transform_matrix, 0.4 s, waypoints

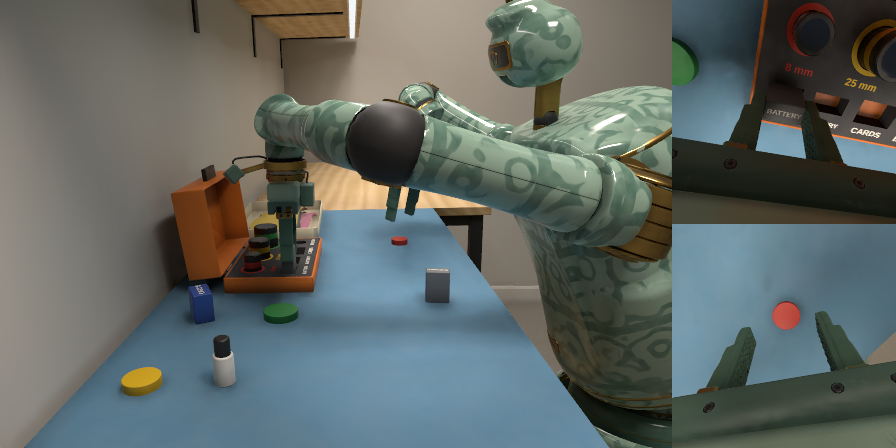R 438 -180 850, 17 -12 -98, -59 -81 -1, 60. L 631 71 842, 1 1 -100, 7 -100 -1, 35. Base. Camera 467 864 1087, 10 -96 -24, -99 -10 -3
right matrix: 0.789 -0.590 0.174 0.438 -0.577 -0.808 -0.121 -0.180 0.212 -0.005 -0.977 0.850; gripper: 0.060
left matrix: 0.997 0.072 0.011 0.631 0.072 -0.997 0.013 0.071 0.012 -0.012 -1.000 0.842; gripper: 0.035
base: 0.000 0.000 0.000

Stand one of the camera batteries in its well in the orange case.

right matrix: 0.789 -0.590 0.174 0.438 -0.577 -0.808 -0.121 -0.179 0.212 -0.005 -0.977 0.850
left matrix: 0.997 0.072 0.011 0.630 0.072 -0.997 0.013 0.071 0.012 -0.013 -1.000 0.833; gripper: 0.020
